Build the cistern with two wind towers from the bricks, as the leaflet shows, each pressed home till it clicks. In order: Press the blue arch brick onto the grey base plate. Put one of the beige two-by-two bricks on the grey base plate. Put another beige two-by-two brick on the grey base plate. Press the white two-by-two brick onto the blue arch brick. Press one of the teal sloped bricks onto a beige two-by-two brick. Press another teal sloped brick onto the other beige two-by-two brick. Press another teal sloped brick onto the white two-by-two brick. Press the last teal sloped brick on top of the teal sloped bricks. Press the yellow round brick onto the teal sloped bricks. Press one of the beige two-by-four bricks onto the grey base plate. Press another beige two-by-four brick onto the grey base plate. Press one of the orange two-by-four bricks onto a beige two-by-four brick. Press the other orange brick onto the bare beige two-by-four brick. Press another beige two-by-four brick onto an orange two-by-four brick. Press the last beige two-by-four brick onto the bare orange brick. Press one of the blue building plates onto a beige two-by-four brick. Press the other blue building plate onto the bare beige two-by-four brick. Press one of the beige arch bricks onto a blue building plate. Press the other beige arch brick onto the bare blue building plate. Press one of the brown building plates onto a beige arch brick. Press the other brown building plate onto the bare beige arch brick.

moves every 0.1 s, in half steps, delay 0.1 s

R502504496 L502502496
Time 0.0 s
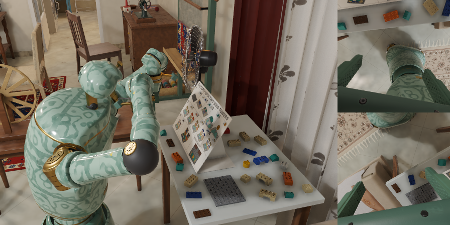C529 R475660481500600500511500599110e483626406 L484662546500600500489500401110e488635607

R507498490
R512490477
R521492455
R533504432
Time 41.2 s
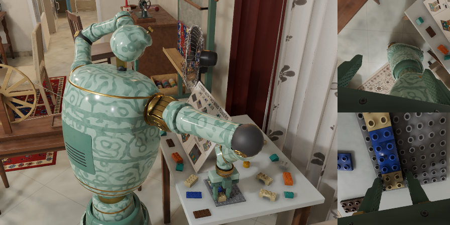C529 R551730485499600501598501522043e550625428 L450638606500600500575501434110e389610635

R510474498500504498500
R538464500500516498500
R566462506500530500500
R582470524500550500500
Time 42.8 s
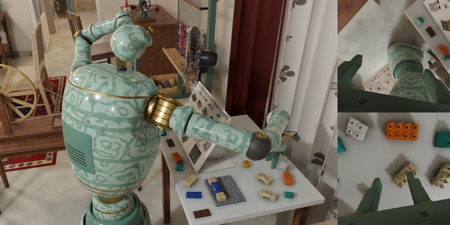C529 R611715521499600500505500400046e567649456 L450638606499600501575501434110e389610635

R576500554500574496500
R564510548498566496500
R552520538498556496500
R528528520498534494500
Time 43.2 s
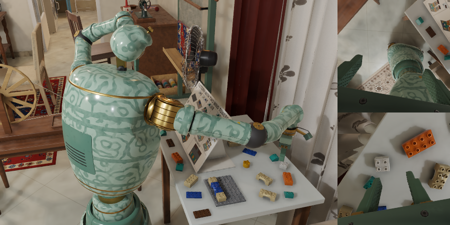C529 R627716533498600501453500412046e571654479 L450638606499600501575501434110e389610635

R506532504498514494500
R494522496
R492508494
hold
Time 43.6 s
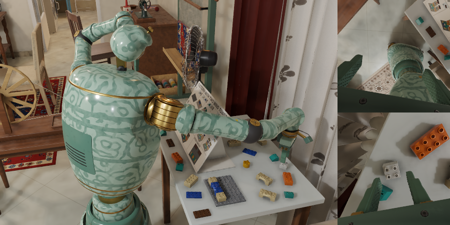C529 R630721536500600500444500417046e570656489 L450638606499600501575501434110e389610635

hold
R490508498500500500500
R490520498
R490528496
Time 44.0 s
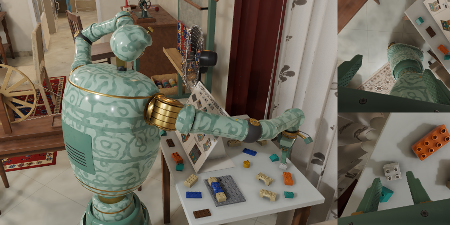C529 R631723536500600499444500417046e570656490 L450638606499600501575501434110e389610635

R488534482498504502500
R482520492500500500500
R478504498
hold
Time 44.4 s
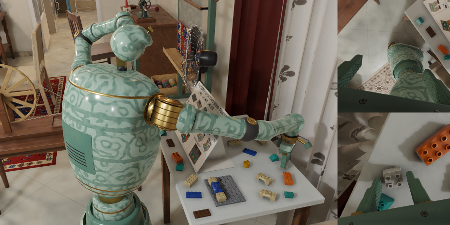C529 R631729536499600499444499417046e569658496 L450638606499600500575501434110e389610635

hold
hold
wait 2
R484496492500500500512
hold
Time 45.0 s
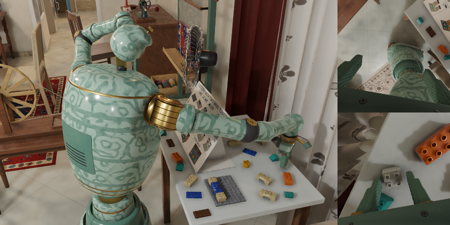C529 R631729536499600499444499417046e569658494 L450638606499600500575501434110e389610635

hold
hold
R484488496502502498500
R486476498
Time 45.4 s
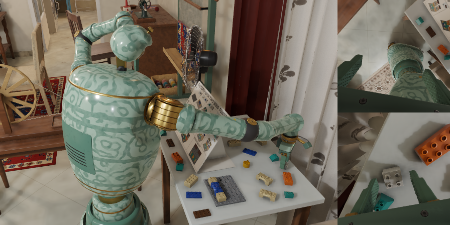C529 R631729536499600499444499417058e569658495 L450638606499600500575501434110e389610635

R488468498502500498500
R488466498504498498500
R486474500
R486486500
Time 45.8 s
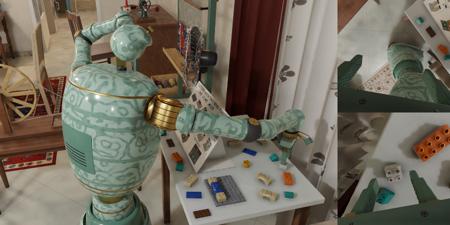C529 R631723536501600500443500418058e570656491 L450638606499600500575501434110e389610635

hold
hold
hold
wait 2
R484496500
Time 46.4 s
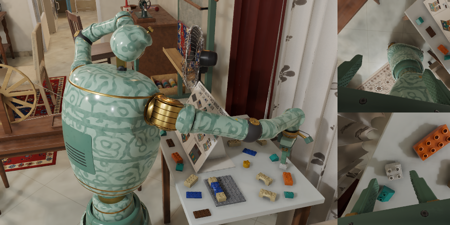C529 R631722536500600500444500417058e570656491 L450638606499600500575501434110e389610635

hold
hold
R488498498
hold
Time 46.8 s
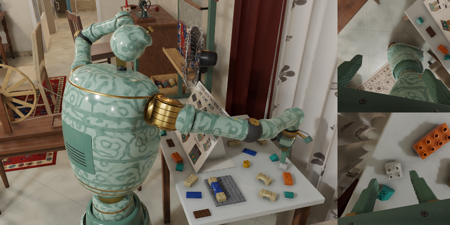C529 R631722537501600500444500417058e570656490 L450638606499600500575501434110e389610635

R488500498502500500493
R488508496
R486518496500500498497
R486528494
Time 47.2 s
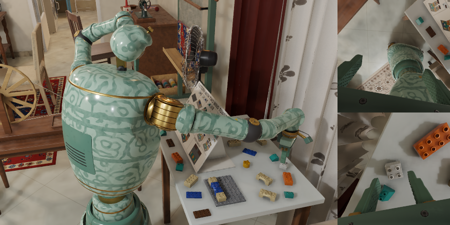C529 R631723537500600501444501417051e570656491 L450638606499600500575501434110e389610635

R486532492500500500500
R486528490
R482520490500500500500
R480508490
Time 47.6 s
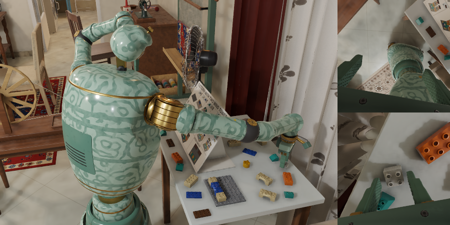C529 R631730537500600500444500417048e569659494 L450638606499600500575501434110e389610635

hold
hold
R484496492500500500460
R484496492500500500460
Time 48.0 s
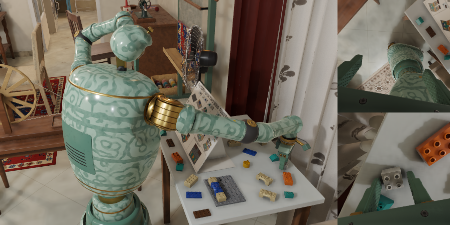C529 R630731536500600500444500417048e568659494 L450638606499600500575501434110e389610635

R484494494502502500460
R484496494502502500490
R482496494500500500490
R480496492500500500490
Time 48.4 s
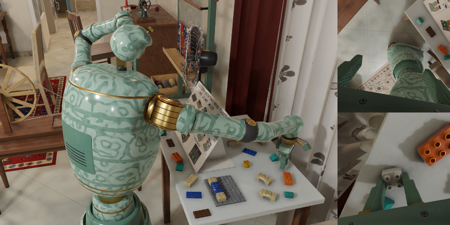C529 R631731536499600500443500418031e568659496 L450638606499600500575501434110e389610635

hold
hold
hold
hold
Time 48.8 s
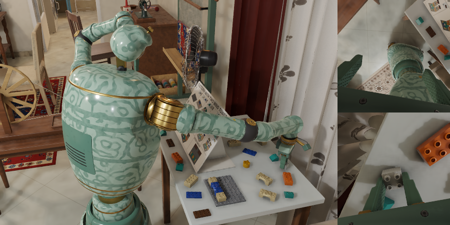C529 R631731537499600500443499418031e568659496 L450638606499600500575501434110e389610635

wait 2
R486482494
R482460522504492496500
R484444510504496496500
R490440480500504498500
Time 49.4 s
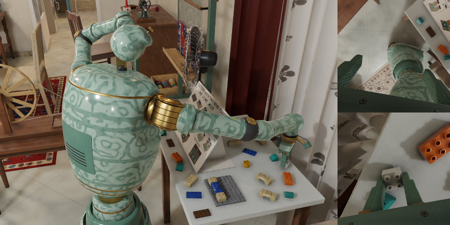C529 R631728539500600501445501416031e569658495 L450638606499600500575501434110e389610635

R492446484
R488462500
R486478506
R488492500
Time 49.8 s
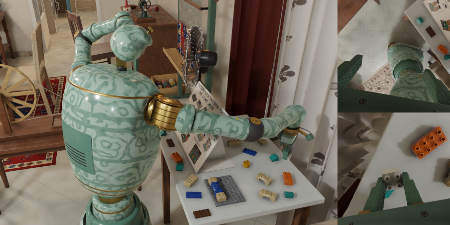C529 R631717536501600500443501418031e571653488 L450638606499600500575501434110e389610635

hold
hold
hold
hold
R490492496 L498494494
